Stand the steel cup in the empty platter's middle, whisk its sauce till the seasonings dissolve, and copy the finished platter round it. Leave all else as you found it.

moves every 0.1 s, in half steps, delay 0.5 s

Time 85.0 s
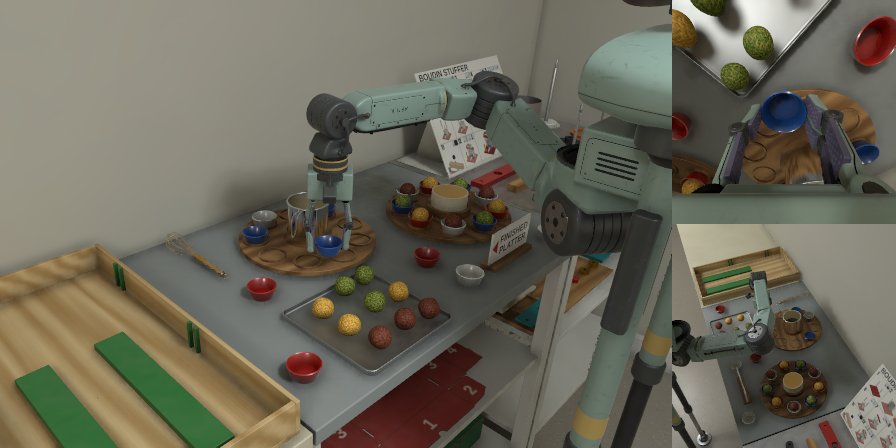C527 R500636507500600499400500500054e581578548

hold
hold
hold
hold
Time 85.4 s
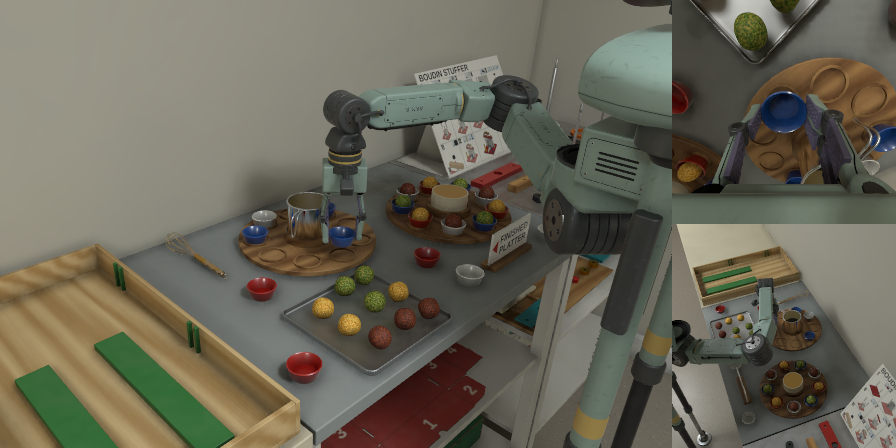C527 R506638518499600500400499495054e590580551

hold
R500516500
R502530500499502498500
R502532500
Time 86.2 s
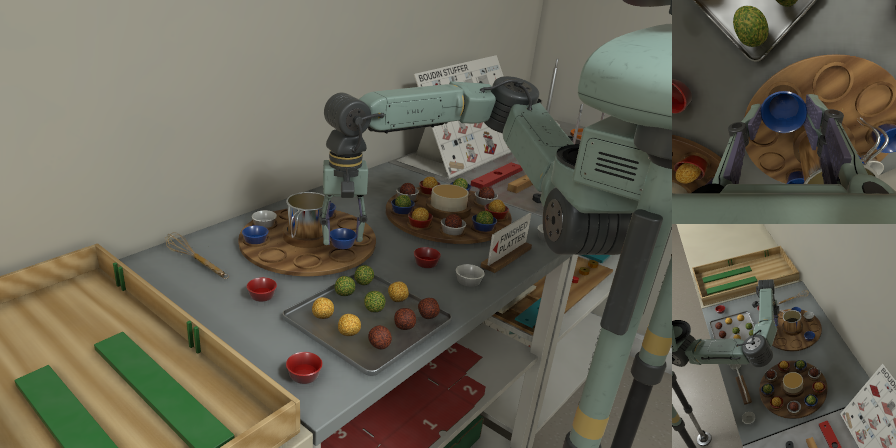C527 R506640518500600500400500496054e591581551

hold
hold
R500496500
R497472497
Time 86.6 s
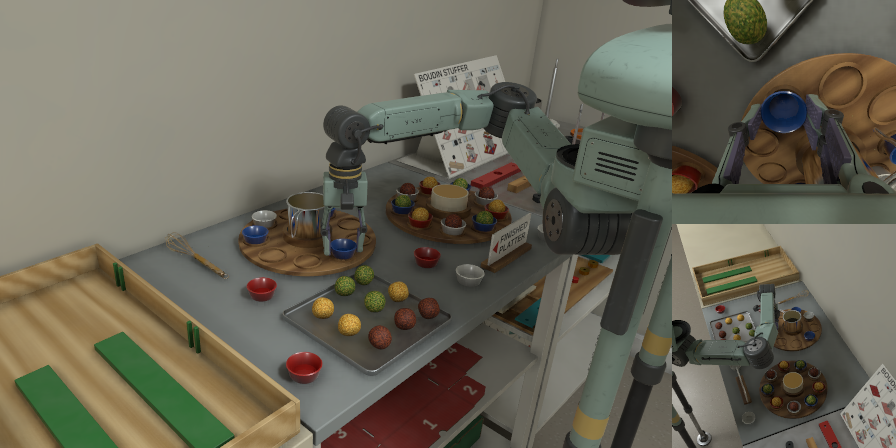C527 R507645519500600500400500496054e590583552

R491444494500502500506
R480426483500508500500
R466422471500514500500
R454426460500518500500
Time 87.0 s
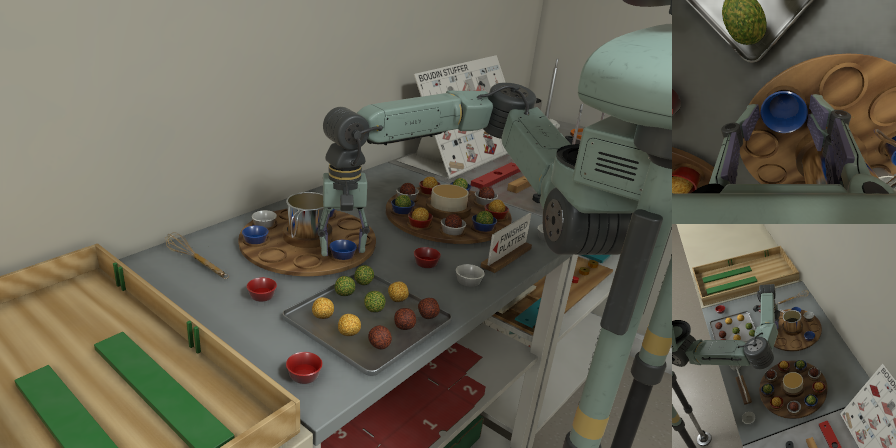C527 R507645518501600500400501496064e590583552

R446438453500522500500
R437466445500526500500
R431496439500528500500
R429518439500528500500
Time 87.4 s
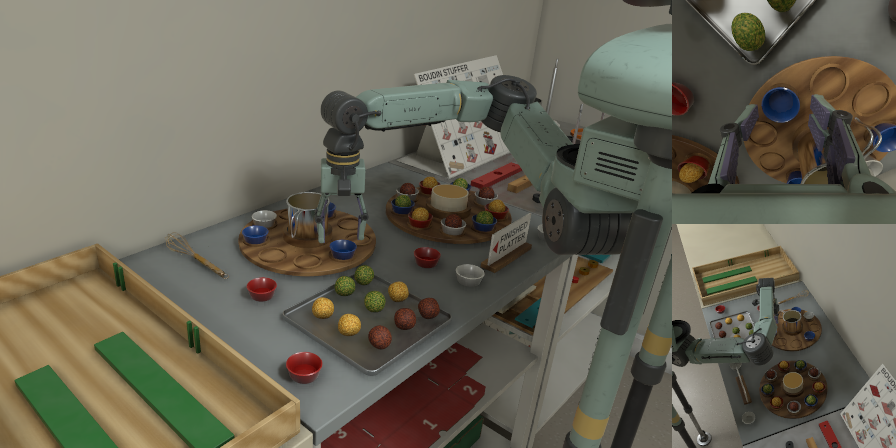C527 R504635517500600500400500499069e588578550

R429528439500528500500
R432532442501526502500
R436532443501526502500
R446530453500522502500
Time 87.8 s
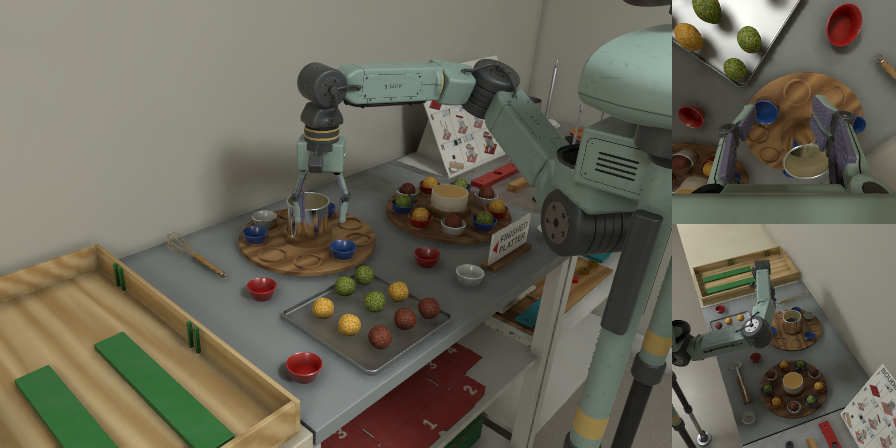C527 R493623507501600500401501515070e575570544

R454528462500518502500
R469522474
R486512488500504502500
R497504497
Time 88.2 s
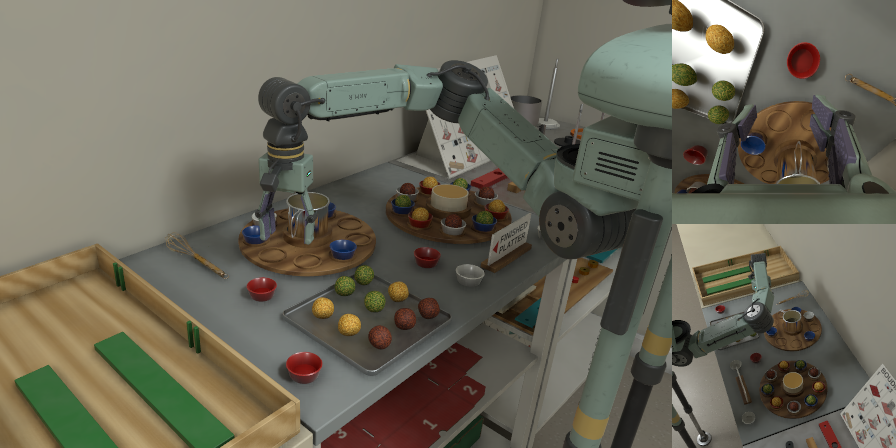C527 R478628494501600500406501534070e558571536

hold
hold
hold
hold
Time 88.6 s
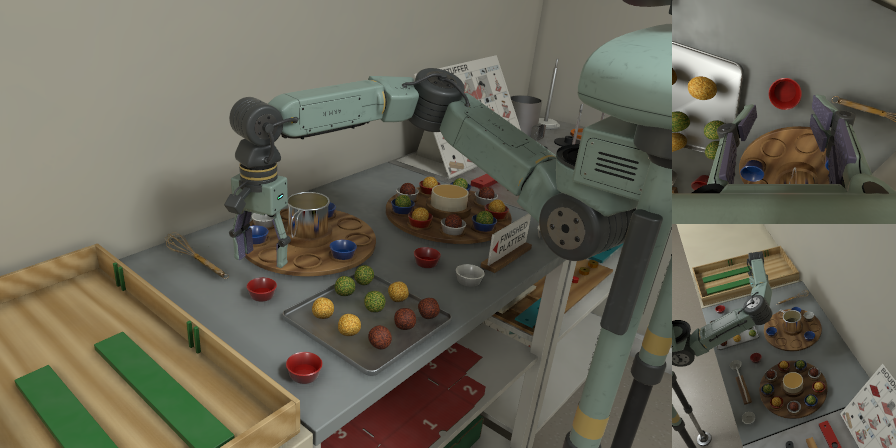C527 R469634485501600500411501546070e547573529

R502522500
R502544500
R502554500
R500548500
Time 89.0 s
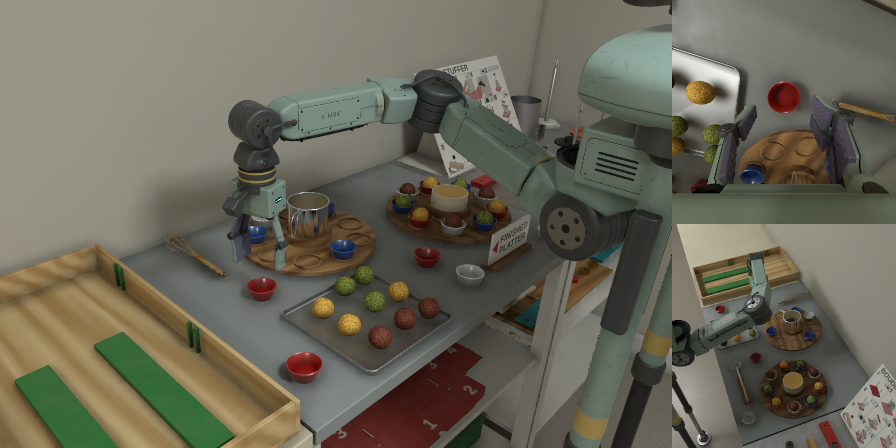C527 R468634485500600500412500547070e547573530

R500538500
R500532500
R500522500
R500514500502500500483
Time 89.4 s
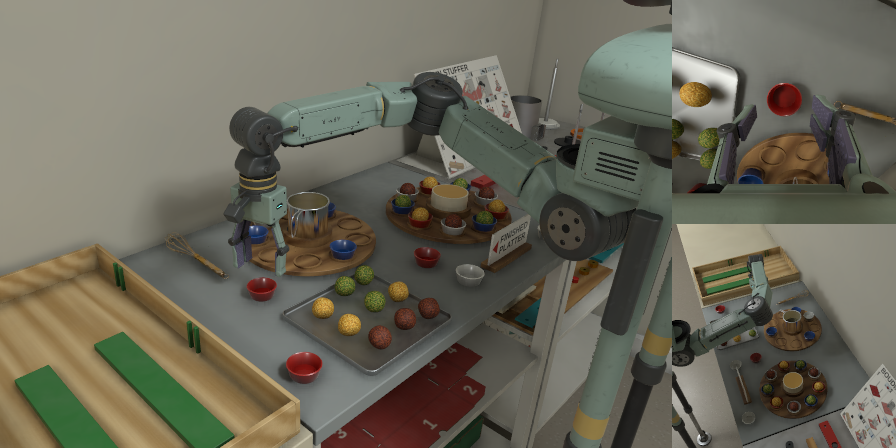C527 R469638485500600500412500547070e547575530

hold
R500502500500500500500
hold
hold
